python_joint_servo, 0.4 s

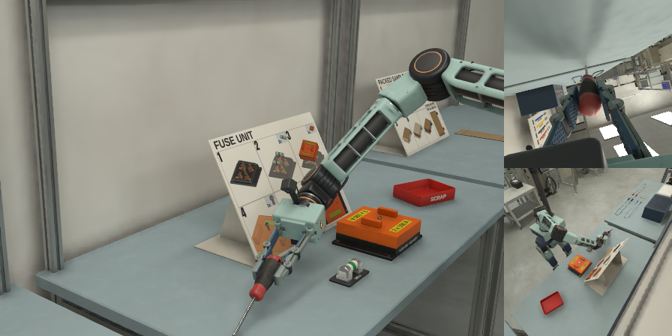R joints 22 80 47 93 34 39 46, 478 358 73, -16 92 -36, -98 -18 0, 32. Torso joints 443. Base. Camera -148 1289 610, 56 -78 -29, -81 -59 2
arm.servo_j([0.387, 1.395, 0.813, 1.615, 0.589, 0.675, 0.809])
arm.gripper.move(0.032)
torso.move(0.443)
base.move(0.000, 0.000, 0.000)

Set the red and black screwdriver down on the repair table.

arm.servo_j([0.383, 1.480, 0.777, 1.554, 0.567, 0.688, 0.755])
arm.gripper.move(0.000)
